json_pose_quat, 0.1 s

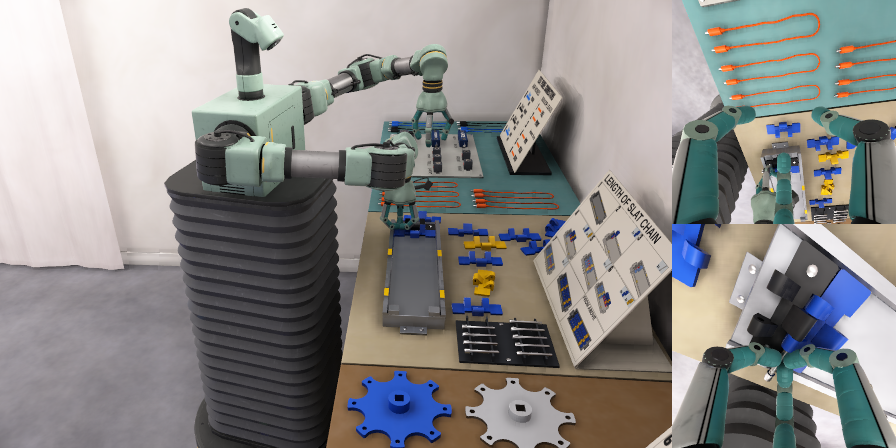R 364 171 40, 0 0 -100, 21 -98 0, 3, tips 0 -12 132, 6 5 133, -7 5 133. L 391 463 213, 0 0 -100, 83 56 0, 72, tips 0 44 147, 38 -22 147, -38 -22 147. Base. Camera 698 -1261 807, -31 84 -45, 94 33 -4
{"right": {"position": [0.364, 0.171, 0.040], "rotation": [0.000, -0.995, -0.103, 0.001], "gripper": 0.003, "thumb": [0.000, -0.012, 0.132], "index": [0.006, 0.005, 0.133], "middle": [-0.007, 0.005, 0.133]}, "left": {"position": [0.391, 0.463, 0.213], "rotation": [0.001, -0.471, -0.882, -0.002], "gripper": 0.072, "thumb": [0.000, 0.044, 0.147], "index": [0.038, -0.022, 0.147], "middle": [-0.038, -0.022, 0.147]}, "base": [0.000, 0.000, 0.000]}

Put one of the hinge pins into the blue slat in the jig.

{"right": {"position": [0.363, 0.171, 0.039], "gripper": 0.000, "index": [0.008, 0.004, 0.132], "middle": [-0.008, 0.004, 0.131]}}
